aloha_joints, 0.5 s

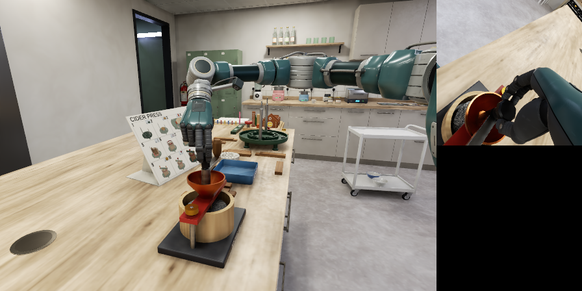R joints 94 44 -94 83 128 -77 -73, 534 -116 225, -1 -1 -100, -30 95 -1, 29, tips 15 24 124, 24 68 125, 6 69 125, -10 43 56, -22 42 51. Torso joints 822. Base. Camera 311 424 415, 32 -91 -27, -94 -33 -1
[1.636, 0.773, -1.644, 1.449, 2.229, -1.349, -1.278, 0.30, 0.015, 0.024, 0.124, 0.024, 0.068, 0.125, 0.006, 0.069, 0.125, -0.010, 0.043, 0.056, -0.022, 0.042, 0.051, 0.822, 0.000, 0.000, 0.000]

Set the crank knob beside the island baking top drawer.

[1.685, 0.419, -1.767, 1.105, 2.192, -1.965, -2.305, 0.15, 0.017, 0.055, 0.113, 0.022, 0.055, 0.121, 0.006, 0.056, 0.120, -0.010, 0.043, 0.056, -0.021, 0.041, 0.051, 0.822, 0.000, 0.000, 0.000]
